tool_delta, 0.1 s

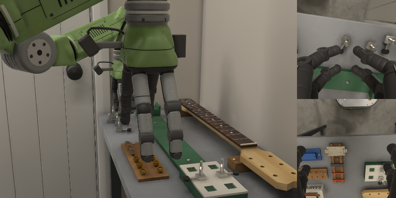R -2 166 478, 0 100 0, -24 0 97, 126, tips 18 -74 147, 18 74 147, -18 74 147, -18 -74 147. L -73 289 1035, 0 100 0, -35 0 93, 19, tips 19 17 146, 18 -17 147, -18 -17 147, -18 16 146. Base. Camera 1222, 0 24 97, 100 0 0

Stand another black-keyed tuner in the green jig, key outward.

R500500500500500500500 L500500508500500500501t500500500i500500500m500500500r500500500 B500500500
